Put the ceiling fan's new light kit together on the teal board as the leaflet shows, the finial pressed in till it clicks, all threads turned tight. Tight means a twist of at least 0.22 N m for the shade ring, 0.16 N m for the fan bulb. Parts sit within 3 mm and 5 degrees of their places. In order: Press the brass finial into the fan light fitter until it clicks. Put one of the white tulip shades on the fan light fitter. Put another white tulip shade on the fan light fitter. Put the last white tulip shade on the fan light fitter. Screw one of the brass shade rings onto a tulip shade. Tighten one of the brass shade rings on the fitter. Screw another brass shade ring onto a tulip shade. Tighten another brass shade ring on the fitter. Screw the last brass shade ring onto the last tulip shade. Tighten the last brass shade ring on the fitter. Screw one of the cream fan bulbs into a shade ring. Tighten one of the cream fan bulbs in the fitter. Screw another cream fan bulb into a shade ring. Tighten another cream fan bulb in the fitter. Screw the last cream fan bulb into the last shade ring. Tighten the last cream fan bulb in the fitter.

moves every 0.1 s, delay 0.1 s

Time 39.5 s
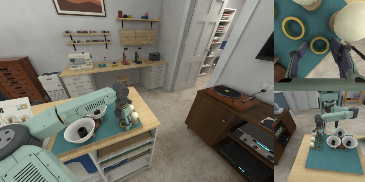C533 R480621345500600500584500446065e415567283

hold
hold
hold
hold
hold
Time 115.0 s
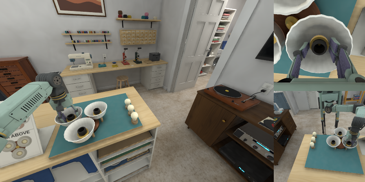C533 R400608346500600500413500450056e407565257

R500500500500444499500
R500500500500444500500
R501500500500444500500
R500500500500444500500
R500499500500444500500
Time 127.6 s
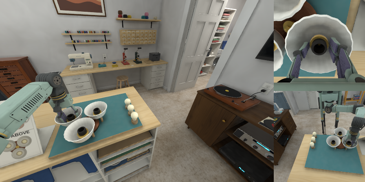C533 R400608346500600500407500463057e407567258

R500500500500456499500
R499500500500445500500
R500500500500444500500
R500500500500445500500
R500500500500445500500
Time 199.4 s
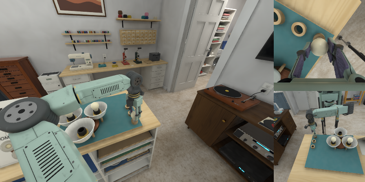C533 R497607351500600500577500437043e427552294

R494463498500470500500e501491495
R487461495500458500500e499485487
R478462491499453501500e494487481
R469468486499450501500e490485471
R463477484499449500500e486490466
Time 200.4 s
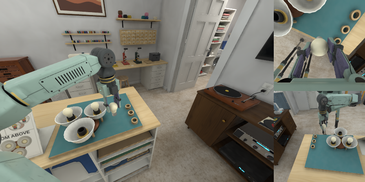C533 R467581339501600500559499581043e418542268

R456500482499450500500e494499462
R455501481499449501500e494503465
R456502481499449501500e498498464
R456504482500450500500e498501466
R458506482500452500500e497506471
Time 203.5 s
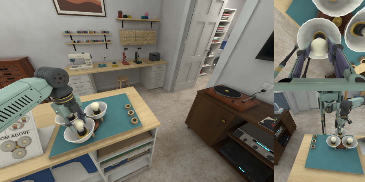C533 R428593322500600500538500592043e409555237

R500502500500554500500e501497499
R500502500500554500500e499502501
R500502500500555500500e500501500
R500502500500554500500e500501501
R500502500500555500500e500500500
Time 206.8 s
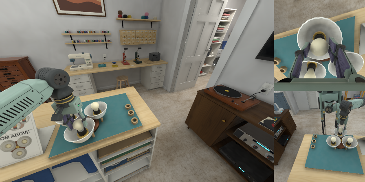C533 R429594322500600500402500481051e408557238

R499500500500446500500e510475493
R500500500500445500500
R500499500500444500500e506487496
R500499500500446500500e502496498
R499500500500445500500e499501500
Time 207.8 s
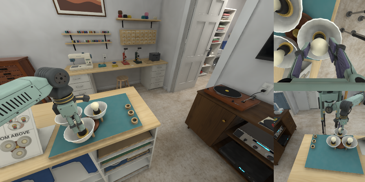C533 R429594322500600500564499423051e412547235

R500500500500445501500e501498499
R500500500500445500500e499501500
R500500500500444500500e499501500
R500500500500444500500e500500500
R500499500500445500500e499502501
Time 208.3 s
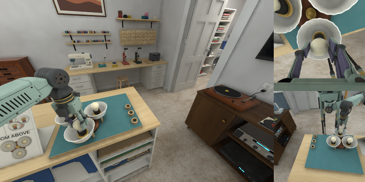C533 R429594322500600500600500505051e412547235

R500499500500445500500e501499500
R500500500500445500500e500501501
R500500500499445500500e499502501
R500500500500456500500e497506502
R500500500500479500500
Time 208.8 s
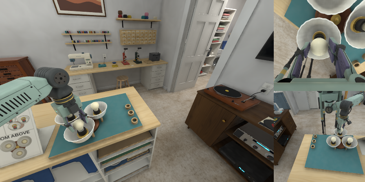C533 R429594323500600500538500593051e412547235

hold
hold
R500500500500501500491
hold
hold
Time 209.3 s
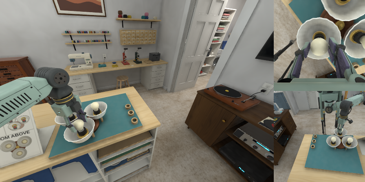C533 R429594322500600500520500598048e412548235

hold
R500500500500512500500
R500500500500533500500
R500501500500548500496
R500501500500552500500e494516506
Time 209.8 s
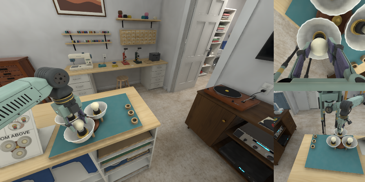C533 R429594322500600500550500587044e411551236

R500501500500554500500e497508503
R500501500500554500500e499502501
R500501500500553500500e500500500
R500501500500553500500e500501500
R500501500500553500500e500501500
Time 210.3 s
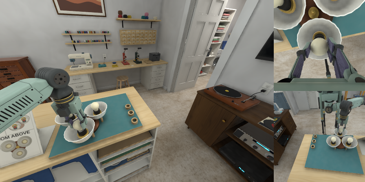C533 R429594322500600500600500504044e409555237

R500501500500553500500e500500500
R500501500500554500500e500500500
R500501500500554500500e501497498
R500501500500554500500e500500500
R500501500500553500500e500500500
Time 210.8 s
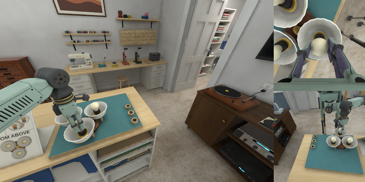C533 R429594322500600500557500418044e409555237

R500501500500554500500e499503501
R500501500500554500500e501498501
R500501500500553500500e500501501
R500501500500553500500e500500499
R500501500500554500500e499502501
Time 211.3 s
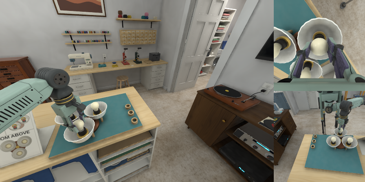C533 R429594322500600500462500408044e409555237

R500501500500554500500e500500500
R500501500500555500500e500501501
R500501500500554500500
R500500500500541500500
R500500500500519500500
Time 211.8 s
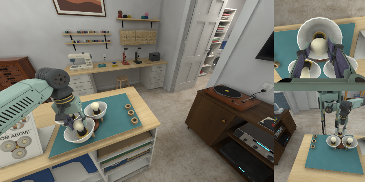C533 R429594322500600500402500481044e408557238

R500500500500505500500
hold
hold
R500500500500500500510
R500500500500500500507
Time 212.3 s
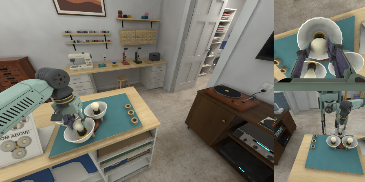C533 R429594322500600500400500491044e408559238

hold
hold
R500500500500487500500
R500500500500465500500
R500500500500450500500e508477493
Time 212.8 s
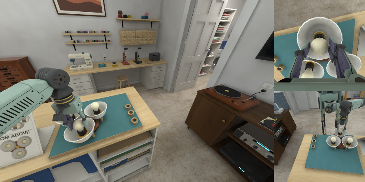C533 R429594322500600500403500476051e408558238

R500500500500446500500
R500500500500444500500
R500500500500445500500e507484495
R500500500500445500500e503493498
R499500500500444500500e501497498
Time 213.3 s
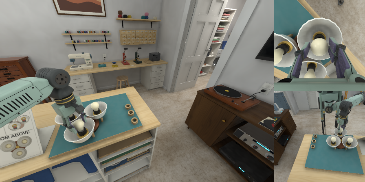C533 R429594322500600499468499405051e412547235

R499500500500444500500e501498498
R500500500500445500500e499502500
R500500500500444500500e500500499
R500500500500446500500e499502500
R500500500500445500500e499502500
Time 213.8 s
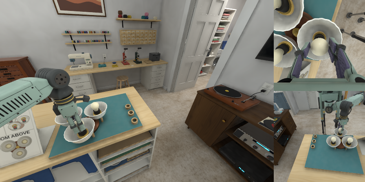C533 R429595322500600499558499418051e413547235

R500500500500444500500e500500500
R500500500500445501500e501498499
R500500500500445501500e502497499
R500500500500444500500e500501500
R500500500500445500500e500500500
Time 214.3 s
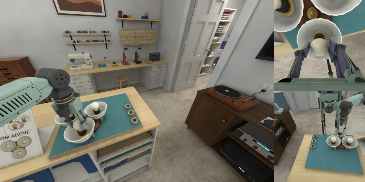C533 R428594322500600500598500519051e413546235

R500500500500445500500e499502501
R500500500500445500500e499502501
R500500500500446500500e500500500
R500500500500445500500e499502501
R500500500500457500500e498504501
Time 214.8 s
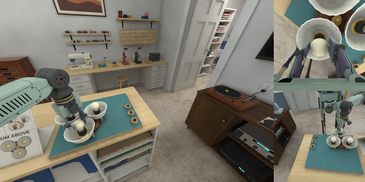C533 R428594322500600500534500594051e412547235

R500500500500480500500
hold
hold
R500500500500500500490
hold
hold
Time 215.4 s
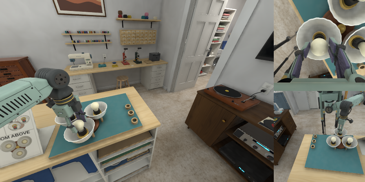C533 R429594322500600500506500600051e412548235

hold
hold
hold
R500500500500512500496
R500500500500534500500
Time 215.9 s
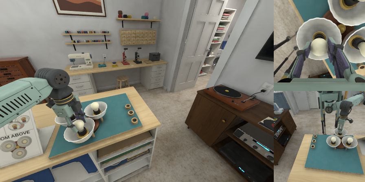C533 R429594322500600500506500600044e412548235

R500500500500548500500
R500500500500552500500
R500500500500553500500e497509503
R500500500500554500500e499504502
R500500500500553500500e500499500
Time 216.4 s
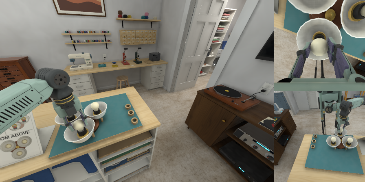C533 R429594322500600500578500563044e409555237

R500500500500554500500e499502501
R500500500500554500500e501498500
R500500500500554500500e500501501
R500500500500552500500e501497500
R500500500500554500500e499502501
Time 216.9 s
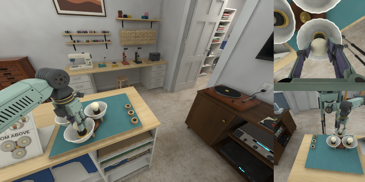C533 R429594322500600500595500469044e409555237

R500500500500553500500e500499500
R500500500500555500500e499503501
R500500500500554500500e501498500
R500500500500554500500e500501501
R500500500500553500500e501497499
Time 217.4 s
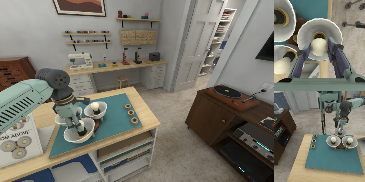C533 R429595322500600500524500403044e409555237

R500500500500554500500e499502501
R500500500500554500500e500499500
R500500500500554500500e500501501
R500500500500555500500e501498499
R500500500500554500500e499504502
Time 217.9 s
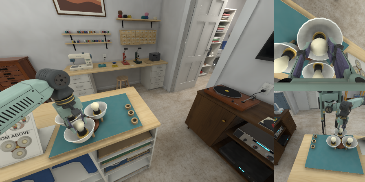C533 R429595322500600500432500427044e409556237

R500500500500542500500
R500500501500520500500
hold
hold
R500500500500500500510
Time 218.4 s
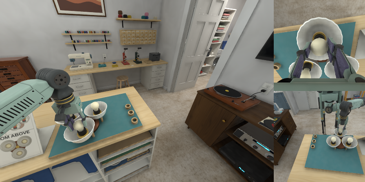C533 R429595322500600499403500477044e408558238

R500500500500500500507
hold
hold
R500500500500496500500
R500500500500477500500
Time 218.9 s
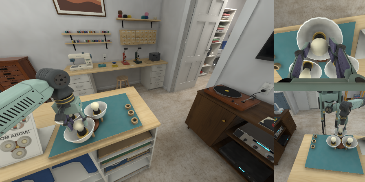C533 R429595322500600499403500477051e408558238

R500500500500456500500
R500500500500446500500e509476492
R500500500500446500500
R499500500500445500500
R500500500500445500500e503492497
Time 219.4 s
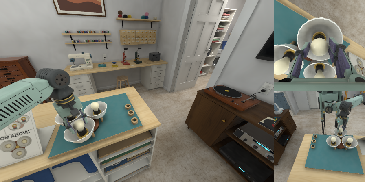C533 R429595322500600499445499417051e411549235

R500500500500444500500e499502500
R500500500500445500500e500501499
R500500500500446501500e499503500
R500499500500445501500e501497499
R500500500500444500500e500499500
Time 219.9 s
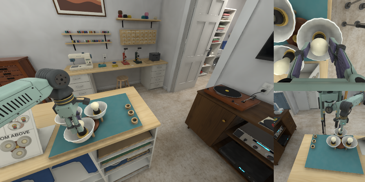C533 R429595322500600499533499406051e412547235

R500500500500444500500e500499499
R500500500500446500500e499502500
R500500500500445500500e499503500
R500500500500444500500e500500500
R500500500500446500500e499502501
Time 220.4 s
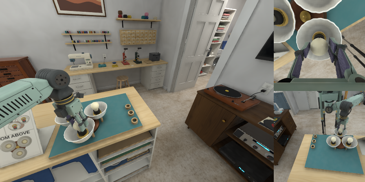C533 R429595322500600500600500492051e412547235

R500500500500444500500e501498499
R500500500500444500500e501499500
R500500500499445501500e501498500
R500500500500445500500e500501501
R500500500500446500500e498504501
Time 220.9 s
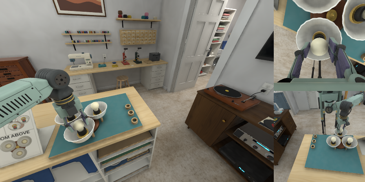C533 R429595322500600500558500581051e413547235

R500500500500449500500e499501501
R500500500500467500500
R500500500500488500500
hold
R500500500500500500490
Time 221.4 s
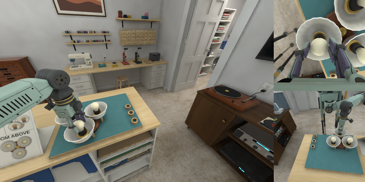C533 R429595322500600500492500600051e413547234

hold
hold
hold
hold
R500500500500501500496
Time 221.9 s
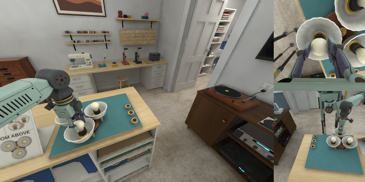C533 R429595322500600500492500600044e413547234

R500500500500504500500
R500500500500522500500
R500500500500543500500
R500500500500552500500
R500500500500554500500
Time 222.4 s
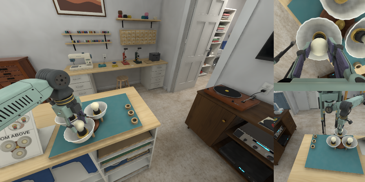C533 R429595322500600500534500594044e411550235

R500500500500554500500e497509503
R500500500500554500500e499503501
R500500500500554500500e500500500
R500500500500554500500e500500501
R500500500500553500500e501498500
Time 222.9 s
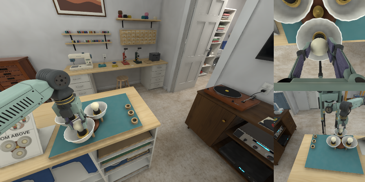C533 R429595322500600500595500531044e409556237

R500500500500554500500e500501501
R500500500500553500500e500500500
R500500500500555500500e500500502
R500500500500555500500e501497500
R500500500500553500500e500501501
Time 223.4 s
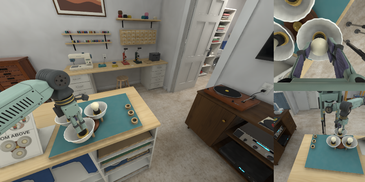C533 R429595322500600500570500429044e409556237

R500500500500553500500e500500500
R500500500500554500500e500500501
R500500500500553500500e501497500
R500500500500553500500e500501501
R500500500500554500500e500500501
